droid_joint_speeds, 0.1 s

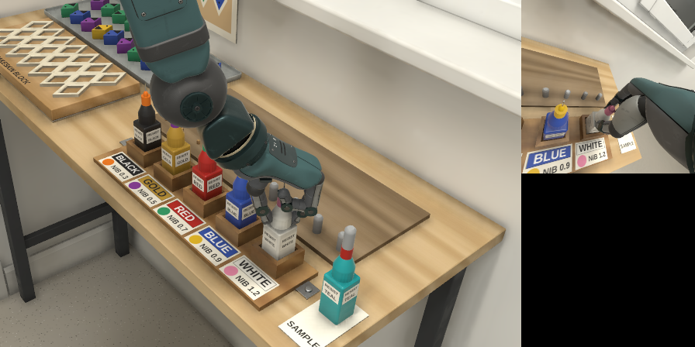R joints 15 52 111 -22 16, 596 -123 89, 8 15 -99, 88 -47 0, 9, tips 15 29 124, 15 63 125, 7 44 72. Torso joints 757. Camera 206 -633 606, 46 67 -58, 84 -53 6

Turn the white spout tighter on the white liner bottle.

[0.03, 0.03, 0.08, -0.19, 0.53, 1.00, 0.000, 0.000, 0.000, 0.001, -0.013, 0.005, 0.000, 0.000, -0.009, 0.000]
